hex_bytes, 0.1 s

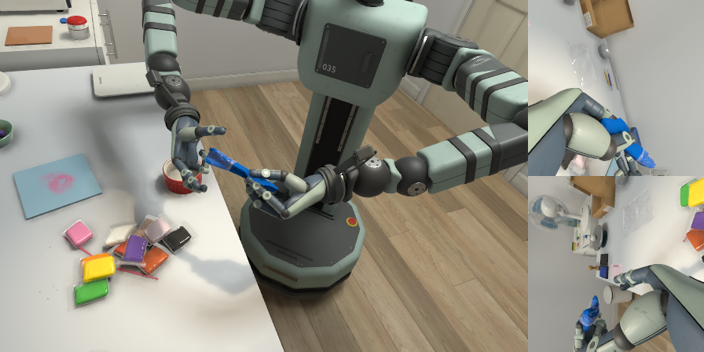R -46 395 429, 72 -32 -61, -28 67 -68, 81, tips 12 -10 103, 21 88 105, 5 88 105, -9 34 55. L 26 385 375, -93 -29 23, 35 -51 79, 0, tips 16 -30 104, 15 -41 105, 2 -40 104, -9 -36 47. Camera 623, 8 70 71, 99 -11 0

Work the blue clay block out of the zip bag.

8107FC80B7F47B580103480684280E7FB7D78098007DB808800800800800800800800800800FE5800800800800800800800800800800800800
